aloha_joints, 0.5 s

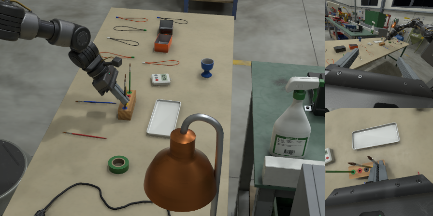R joints 27 107 -53 112 -39 -25 -39, 376 -713 74, 44 -41 -80, -69 -73 0, 4. L joints 58 42 -42 102 -46 33 -115, 531 98 260, -3 -100 -7, -100 3 -2, 110. Torso joints 671. Camera -372 -1872 1020, 50 64 -58, 79 -61 2
[1.010, 0.737, -0.736, 1.788, -0.808, 0.583, -2.011, 1.00, 0.470, 1.865, -0.933, 1.954, -0.675, -0.441, -0.676, 0.03, 0.671]

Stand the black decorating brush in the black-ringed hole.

[1.009, 0.737, -0.735, 1.789, -0.808, 0.583, -2.011, 1.00, 0.474, 1.878, -0.914, 1.962, -0.699, -0.429, -0.666, 0.00, 0.671]
